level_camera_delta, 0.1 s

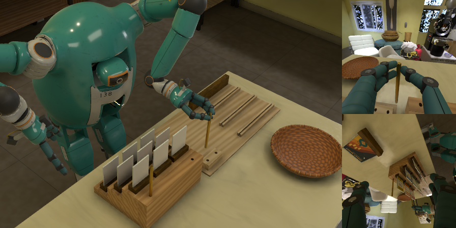R -271 931 930, 46 88 14, -31 1 95, 126, tips 0 -75 146, 12 74 147, -12 74 147. L 177 996 1195, 81 22 -54, -56 0 -83, 5, tips 0 11 146, 12 -11 147, -12 -11 147. Base. Camera 2025, 3 64 77, 100 -5 0

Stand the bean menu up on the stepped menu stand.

R500500500t500500500i500500500m500500500 L472480464501510501495t500489495i500509496m500507497
